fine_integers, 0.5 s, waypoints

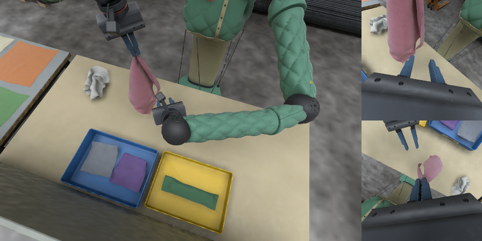R 639 -170 448, 0 18 -98, 63 -76 -14, 4. L 692 -60 270, -67 -46 -59, -57 82 1, 38. Base. Camera 988 84 847, -39 -9 -92, -31 95 4
63895,-17020,44792,-28008,-10001,-861,419,69156,-5955,26961,6736,-21119,3250,3820,0,0,0

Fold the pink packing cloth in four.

63801,-16971,44866,-28066,-9811,-861,656,66448,-9379,24622,5121,-19188,3395,3529,3,-6,-7
